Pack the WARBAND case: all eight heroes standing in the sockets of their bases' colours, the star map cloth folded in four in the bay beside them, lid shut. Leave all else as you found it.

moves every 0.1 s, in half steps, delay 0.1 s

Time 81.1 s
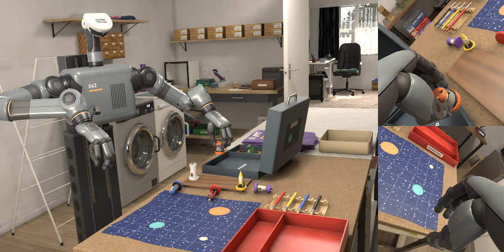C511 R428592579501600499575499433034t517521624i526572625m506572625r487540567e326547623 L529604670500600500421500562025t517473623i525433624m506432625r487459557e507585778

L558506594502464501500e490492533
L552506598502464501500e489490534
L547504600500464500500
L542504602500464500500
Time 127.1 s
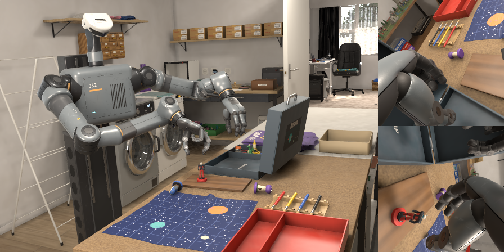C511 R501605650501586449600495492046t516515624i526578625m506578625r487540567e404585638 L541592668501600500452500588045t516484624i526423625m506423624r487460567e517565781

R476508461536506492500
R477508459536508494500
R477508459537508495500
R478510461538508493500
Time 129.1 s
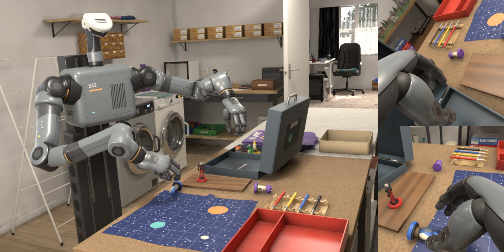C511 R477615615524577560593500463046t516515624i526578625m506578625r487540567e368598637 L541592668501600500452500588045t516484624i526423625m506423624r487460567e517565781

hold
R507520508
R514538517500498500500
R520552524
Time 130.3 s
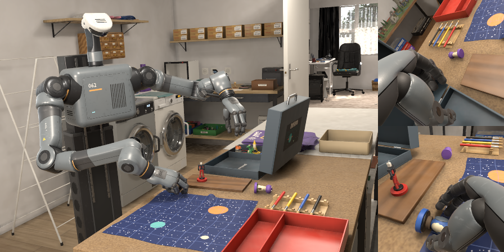C511 R482631624524577559593498464046t516515624i526578625m506577624r487540567e371603644 L541592668501600500452501588045t516484624i526423625m506423624r487460567e517565781

hold
Rt500508500i500495500
Rt500506499i499495500m500495500
Rt500506499i499495500
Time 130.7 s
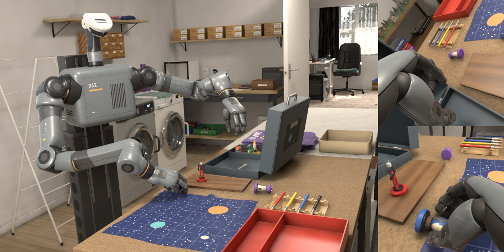C511 R483631624525577559593498464033t517524624i526572625m506576624r487540567e371603644 L541592668501600500452500588045t516484624i526423625m506423624r487460567e517565781

Ri499495500m500495500
Rt500503500i499494500
Rt500502500i499494500
Rt500502500i499494499m500496500
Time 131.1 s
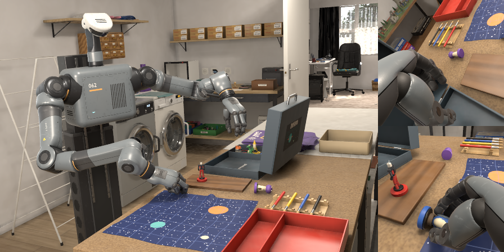C511 R483631624525577559593498464025t517528624i525566625m506574624r487540567e371603644 L541592668501600500452500588045t516484624i526423625m506423624r487460567e517565781

Rt500498500i500500499m500496500
Rt500503499i500497499m500499500
Rt500508498i500495499m500497499r500500498
Rt501512497i499492499m500495499r500500497
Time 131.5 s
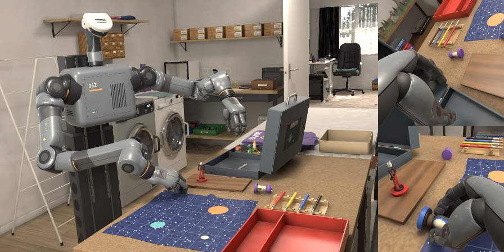C511 R483631624525577559593498464025t517528623i525565625m506574624r487540567e371603644 L541592668501600500452500588045t516484624i526423625m506423624r487460567e517565781

hold
R499500502500498504500r500500497
R501478503494498504500t501509498m500497500r500500497
R504452502490496502500t501508498
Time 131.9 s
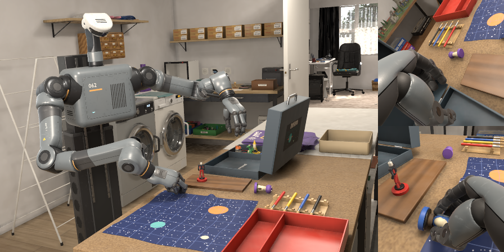C511 R482629625523578558594499465020t516531623i525565625m506569623r487540563e371602643 L541592668501600500452500588045t516484624i526423625m506423624r487460567e517565781

R503438503488496501500t501504499i499494498m500501500r500500497
R503434503487494501500t502505499i499493498
R504432502485494500500t502504499i499494498r500500497
R507436503485494500500t501503500i500495499m500501501r500501498
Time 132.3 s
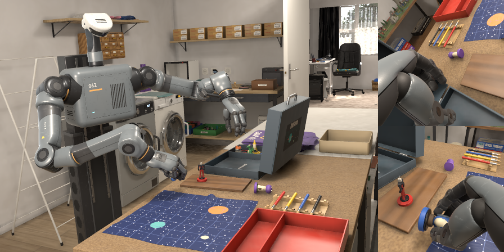C511 R482615625521584551595495469021t516530623i525565625m506570623r487540560e371599639 L541592668501600500452500588045t516484624i526423625m506423624r487460567e517565781

R512440508485494500500
R519454511480492500500r500501500
R528472517473490501500t501505499
R535490520469488501500
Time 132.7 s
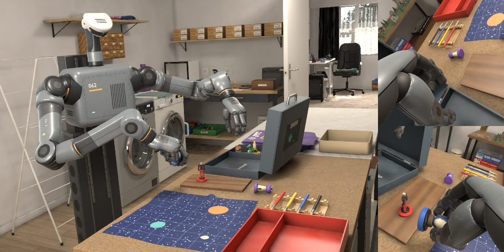C511 R485605627518591538597490476022t516529623i525565625m506570624r487542558e375595635 L541592668501600500452500588045t516484624i526423625m506423624r487460567e517565781

R541498525466488498500r500500501
R545502527466488498500
R546502530465488500500
R545502527463488499500
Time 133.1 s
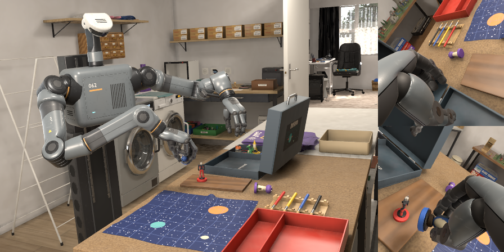C511 R494604632517598514598485488022t516529623i525565625m506570624r487542559e383593634 L541592668501600500452500588045t516484624i526423625m506423624r487460567e517565781

R545504527463486499500
R545504527465486500500
R545504527465488500500
R545502527465488500500
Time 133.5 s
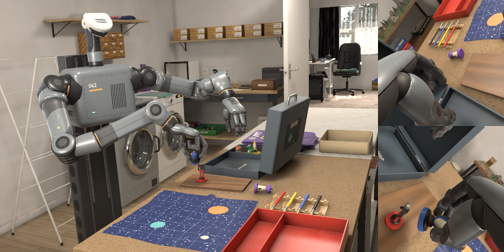C511 R504604637518597485598483504022t516529623i525565625m506570624r487542559e391590634 L541592668501600500452500588045t516484624i526423625m506423624r487460567e517565781

R544502529466488498500
R545504527464486497500
R545506527465486500500
R545506527465488500500
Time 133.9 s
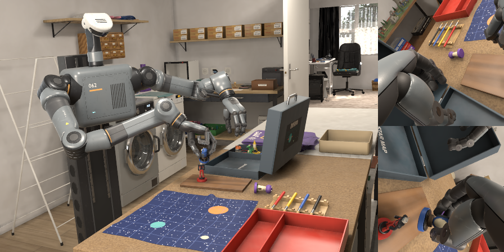C511 R513604642521590462597485518022t516529623i525565625m506570624r487542559e400586636 L541592668501600500452500588045t516484624i526423625m506423624r487460567e517565781

R545506527463488499500
R545506527463486499500
R543506526466486498500
R539516524466488498500
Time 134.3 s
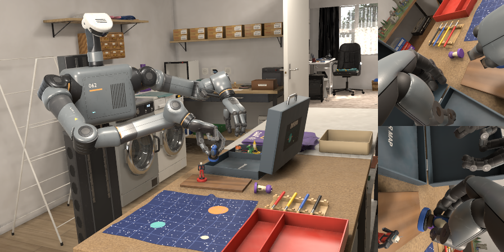C511 R521604647526578443595490530022t516529623i525565625m506570624r487542559e408583639 L541592668501600500452500588045t516484624i526423625m506423624r487460567e517565781

R535534520465488500500
R527560514470488499500
R514584508474488499500
R504586502478492499500t501506499e462524487
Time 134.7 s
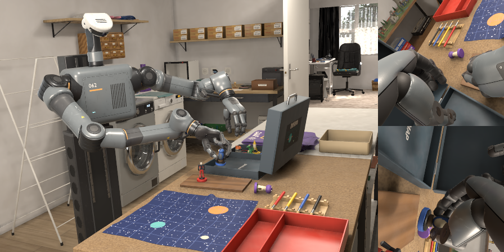C511 R526615650532563429592497539022t516529623i525565625m506570624r487542559e411585644 L541592668501600500452500588045t516484624i526423625m506423624r487460567e517565781

R502564501485494500500t501505499i500496499
R504538502
R504518502498498499500
hold
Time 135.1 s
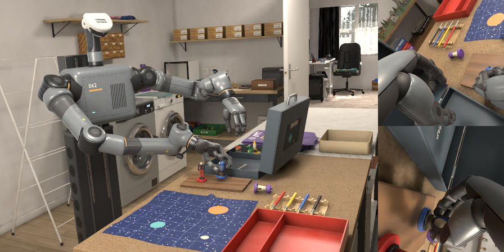C511 R526623650535557426591500542021t516530623i525565625m506570624r487542559e410587645 L541592668501600500452500588045t516484624i526423625m506423624r487460567e517565781

hold
hold
hold
R506504501
R509506500
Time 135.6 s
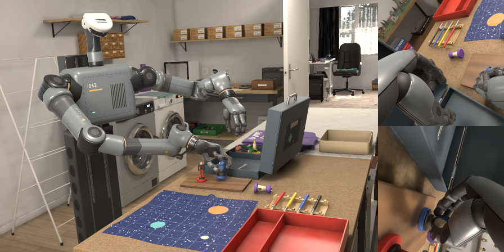C511 R526623650535557426591499542021t516530623i525565625m506570624r487542559e410587645 L541592668501600500452500588045t516484624i526423625m506423624r487460567e517565781

hold
hold
R504504500
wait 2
R504510500
R504516500
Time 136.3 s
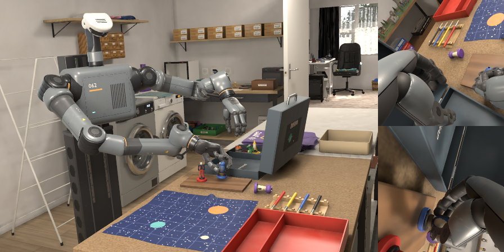C511 R526624650535557426591499542021t516530623i525565625m506570624r487542559e410587645 L541592668501600500452500588045t516484624i526423625m506423624r487460567e517565781

R504518500
R504516502
R505516502
R504502502 L503502503500500500500
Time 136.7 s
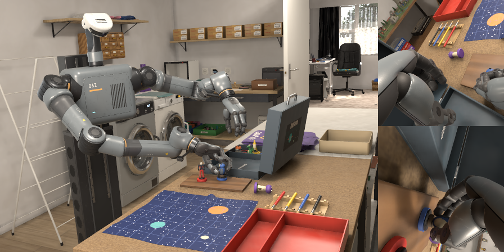C511 R526626650535557426591499542022t516530623i525565625m506570624r487542559e410588646 L541592668501600500452500588045t516484624i526423625m506423624r487460567e517565781

R504500500t502506499
hold
Ri500494499m500499500
Rr500500499
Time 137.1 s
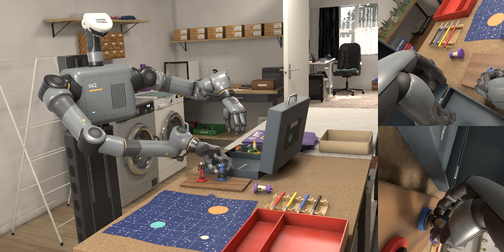C511 R526625649535557426591499542021t516530623i525566626m506570624r487542559e410587646 L541592668501600500452501588045t516484624i526423625m506423624r487460567e517565781

hold
hold
Rt500503499i500497499
R506508501t500500499i500501500r500500501
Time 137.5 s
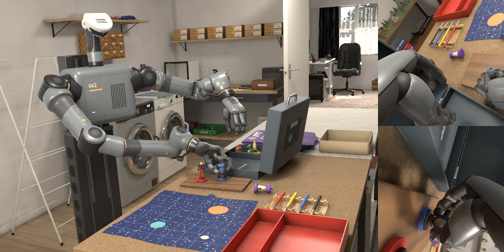C511 R526625650535557426591499542021t516530623i525566626m506569624r487542559e410587646 L541592668501600500452501588045t516484624i526423625m506423624r487460567e517565781

Rt500499500m500501500
Rt500498500i500502500m500503500
Rt500498500i500502500m500504500
Rt500497500i500503500m500504500
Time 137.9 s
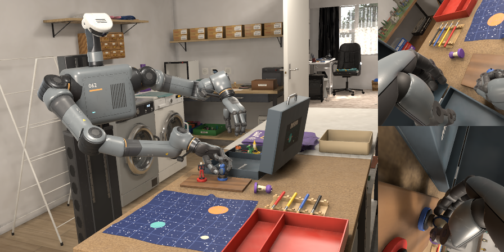C511 R526626650535557426591499542025t516528623i525568626m506572624r487542559e410587646 L541592668501600500452501588045t516484624i526423625m506423624r487460567e517565781

Rt501490500i501510499m500509500r500499503
Rt501488500i501511499m500509500r500499505
R502500505i501508499m500506500r500499505
R498492514m500501500r500500504
